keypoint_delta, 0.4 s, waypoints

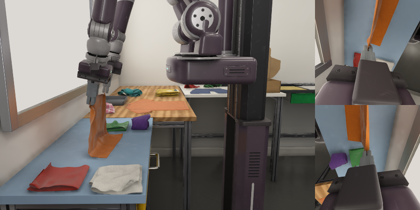R -215 146 1080, -21 97 -13, -96 -23 -17, 2. L -216 147 848, -22 96 18, 97 23 0, 2. Base. Camera 1136, 0 19 98, 100 1 0

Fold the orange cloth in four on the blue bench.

R460530500508502500499500498 L461528501505502498496500498 B500500500
